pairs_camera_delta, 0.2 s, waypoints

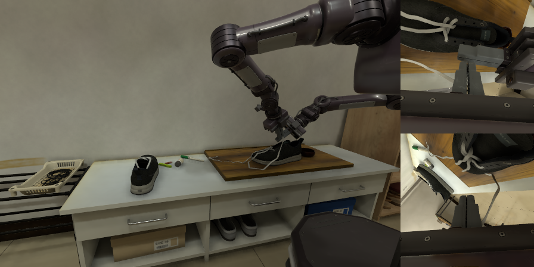R 387 26 941, -80 60 -9, 59 74 -34, 0. L 383 6 911, 45 69 57, 76 -62 16, 2. Base. Camera 808, 2 -97 -25

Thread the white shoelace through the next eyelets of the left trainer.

R: position x=-1 y=-2 z=+0 rotation rx=+10.1 ry=-2.2 rz=+1.7 grip=+1 | L: position x=-2 y=-1 z=-2 rotation rx=-7.1 ry=-11.0 rz=-8.8 grip=+1 | base forward=+0 left=+0 turn_left=+0.0
